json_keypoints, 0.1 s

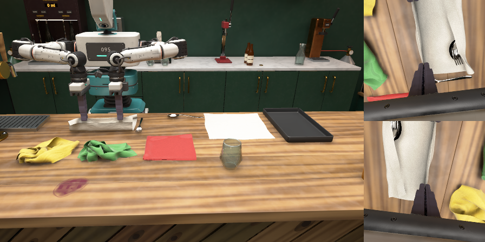R 482 -46 990, 5 0 -100, 100 0 5, 2. L 481 114 992, 5 1 -100, -100 -1 -5, 2. Base. Camera 1599 353 1463, -91 3 -40, 3 100 1
{"right": {"points": [476.8, -45.7, 1110.1, 471.4, -46.3, 989.7, 493.3, -46.2, 990.7]}, "left": {"points": [474.3, 112.8, 1111.8, 469.7, 113.6, 991.3, 491.5, 113.7, 992.5]}, "base": [0.0, 0.0, 0.000]}

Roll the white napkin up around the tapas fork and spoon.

{"right": {"points": [452.6, -45.7, 1118.9, 449.1, -46.3, 998.5, 471.2, -46.2, 999.9]}, "left": {"points": [450.0, 112.9, 1120.6, 447.5, 113.6, 1000.1, 469.2, 113.8, 1001.7]}, "base": [-0.1, 0.0, 0.000]}
